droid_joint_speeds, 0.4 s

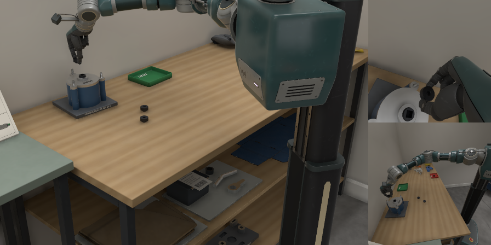R joints 47 85 -53 76 54 -67 70, 457 -679 165, 0 1 -100, 32 -95 -1, 11, tips 15 29 124, 15 66 125, 6 45 62, -10 42 56, -22 42 51. Torso joints 743. Base. Camera 514 959 731, -23 -86 -45, -97 26 1

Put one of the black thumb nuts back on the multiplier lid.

[0.04, -0.24, 0.04, -0.42, -0.07, 0.12, -0.21, 1.00, -0.003, 0.001, 0.000, 0.000, 0.000, 0.000, 0.000, 0.000, 0.000, -0.001, 0.003, -0.001, 0.000, 0.000, 0.000, 0.000, 0.000, 0.000, 0.000]
